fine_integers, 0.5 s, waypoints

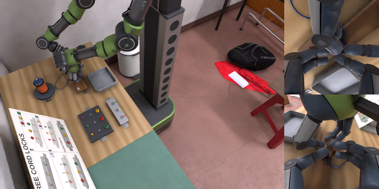R 421 -97 60, 6 91 -42, 94 8 32, 12, tips 0 -15 129, 12 14 131, -12 14 130. L 408 -70 33, 1 0 -100, -77 -63 0, 9, tips 0 14 129, 12 -12 131, -12 -12 130. Base. Camera 567 781 1018, -33 -45 -83, -81 58 0
42116,-9719,6020,-13402,-18035,-12072,1230,0,-1534,12942,1151,1432,13063,-1152,1380,13044,40780,-6961,3305,-28392,13421,-85,917,0,1402,12947,1151,-1232,13084,-1151,-1217,13032,0,0,0

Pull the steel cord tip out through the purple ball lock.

42025,-9352,5795,-13457,-17928,-11959,1276,0,-1568,12918,1152,1437,13056,-1151,1390,13037,40710,-6990,2785,-28406,13389,-42,947,0,1394,12952,1152,-1307,13082,-1152,-1239,13020,9,12,2
